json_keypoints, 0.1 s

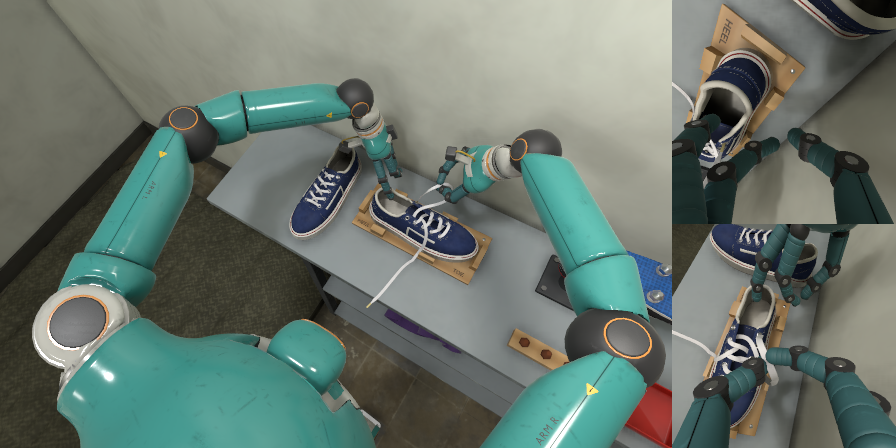R 594 -20 956, 4 55 -84, 93 28 23, 14, tips 0 -16 146, 12 -8 133, -12 37 146. L 603 104 900, 14 -29 -95, 85 53 -3, 37, tips 0 12 146, 12 -72 146, -12 -12 146. Base. Camera 144 -131 1693, 31 31 -90, 54 -84 -10
{"right": {"points": [588.6, -85.9, 1056.6, 578.0, -25.2, 952.3, 609.7, -15.5, 960.3], "thumb": [0.0, -16.5, 145.7], "index": [11.5, -8.1, 133.2], "middle": [-11.5, 37.4, 146.5]}, "left": {"points": [586.2, 139.0, 1013.9, 627.7, 118.8, 899.4, 579.1, 88.8, 901.4], "thumb": [0.0, 12.3, 145.7], "index": [11.5, -72.3, 146.2], "middle": [-11.5, -11.6, 146.4]}, "base": [0.0, 0.0, 0.000]}

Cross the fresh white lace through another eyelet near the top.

{"right": {"points": [589.5, -85.9, 1053.6, 579.4, -25.1, 949.4, 610.3, -15.6, 957.2], "thumb": [0.0, -15.5, 145.4], "index": [11.5, -8.1, 133.0], "middle": [-11.5, 38.0, 146.5]}, "left": {"points": [586.2, 139.1, 1014.2, 627.7, 119.0, 899.8, 579.1, 88.9, 901.8], "thumb": [0.0, 12.2, 145.7], "index": [11.5, -72.5, 146.1], "middle": [-11.5, -11.7, 146.4]}}
